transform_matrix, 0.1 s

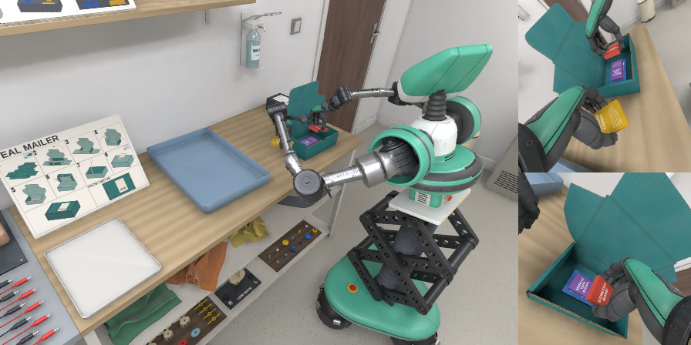R 555 9 900, 0 -1 -100, 100 -1 0, 50, tips 15 12 125, 21 77 126, 5 77 126, -12 73 121, -27 74 109. L 552 229 901, -1 0 -100, -47 89 1, 54, tips 15 -11 124, 21 -79 125, 4 -80 125, -13 -80 121, -27 -76 109. Base. Camera -244 1136 1643, 57 -55 -61, -66 -75 5
right matrix: 0.011 1.000 0.001 0.555 1.000 -0.011 -0.009 0.009 -0.009 0.001 -1.000 0.900; gripper: 0.050; thumb: 0.015 0.012 0.125; index: 0.021 0.077 0.126; middle: 0.005 0.077 0.126; ring: -0.012 0.073 0.121; little: -0.027 0.074 0.109
left matrix: -0.885 -0.465 -0.011 0.552 -0.465 0.885 0.001 0.229 0.010 0.006 -1.000 0.901; gripper: 0.054; thumb: 0.015 -0.011 0.124; index: 0.021 -0.079 0.125; middle: 0.004 -0.080 0.125; ring: -0.013 -0.080 0.121; little: -0.027 -0.076 0.109
base: 0.000 0.000 0.000

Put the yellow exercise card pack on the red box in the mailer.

right matrix: 0.013 1.000 0.001 0.565 1.000 -0.013 -0.009 0.016 -0.009 0.001 -1.000 0.894; gripper: 0.035; thumb: 0.016 0.025 0.124; index: 0.020 0.070 0.125; middle: 0.005 0.073 0.125; ring: -0.012 0.074 0.121
left matrix: -0.885 -0.465 -0.011 0.552 -0.465 0.885 0.001 0.229 0.009 0.006 -1.000 0.901; gripper: 0.039; thumb: 0.014 -0.023 0.123; index: 0.021 -0.072 0.124; middle: 0.004 -0.076 0.124; ring: -0.012 -0.078 0.122; little: -0.027 -0.075 0.109
